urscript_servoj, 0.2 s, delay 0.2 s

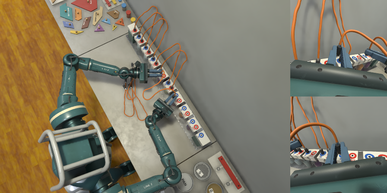R joints 84 12 -104 95 -7 -63 -77, 599 82 204, 93 34 -12, 35 -94 0, 12. L joints 60 68 -76 107 -51 -14 -50, 595 241 219, 88 -47 -2, -47 -88 4, 12. Torso joints 327. Base. Camera 235 -139 1429, 17 23 -96, 88 -48 4
servoj([1.4725, 0.2125, -1.8155, 1.6509, -0.1147, -1.0992, -1.3474]) # right
rq_move(226) # right
servoj([1.0485, 1.1827, -1.3185, 1.8651, -0.8871, -0.2377, -0.8754]) # left
rq_move(226) # left
set_torso([0.327])
set_base([0.000, 0.000, 0.0000])

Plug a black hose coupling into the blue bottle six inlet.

servoj([1.3669, 0.0935, -1.8292, 1.3998, -0.2946, -1.1052, -1.2346]) # right
rq_move(254) # right
servoj([1.0838, 1.0169, -1.4750, 1.7784, -0.6770, -0.6029, -1.1245]) # left
rq_move(255) # left
